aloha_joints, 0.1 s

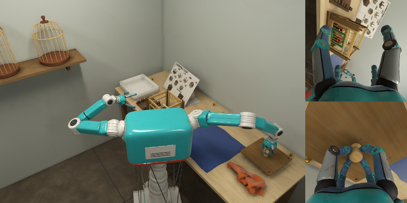R joints 79 145 -137 75 130 -56 -101, -81 -770 77, 1 0 -100, 91 42 1, 23, tips 0 -20 123, 19 0 123, 0 17 122, -17 0 122. L joints 36 69 -20 132 -95 44 66, 431 160 267, 46 -79 -41, 86 30 41, 126, tips 0 73 123, 73 0 123, 0 -73 123, -73 0 123. Torso joints 408. Base. Camera -1100 137 1353, 80 -8 -59, -12 -99 -2
[0.635, 1.209, -0.345, 2.307, -1.652, 0.771, 1.160, 1.00, 0.000, 0.073, 0.123, 0.073, 0.000, 0.123, 0.000, -0.073, 0.123, -0.073, 0.000, 0.123, 1.373, 2.522, -2.387, 1.311, 2.276, -0.979, -1.763, 0.19, 0.000, -0.020, 0.123, 0.019, 0.000, 0.123, 0.000, 0.017, 0.122, -0.017, 0.000, 0.122, 0.408, 0.000, 0.000, 0.000]

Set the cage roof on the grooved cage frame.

[0.631, 1.208, -0.346, 2.307, -1.653, 0.768, 1.157, 1.00, 0.000, 0.073, 0.123, 0.073, 0.000, 0.123, 0.000, -0.073, 0.123, -0.073, 0.000, 0.123, 1.213, 2.505, -2.257, 1.403, 2.319, -0.965, -1.718, 0.07, 0.000, 0.003, 0.110, -0.012, -0.003, 0.102, 0.001, -0.011, 0.104, 0.009, -0.003, 0.104, 0.409, 0.000, 0.000, 0.000]
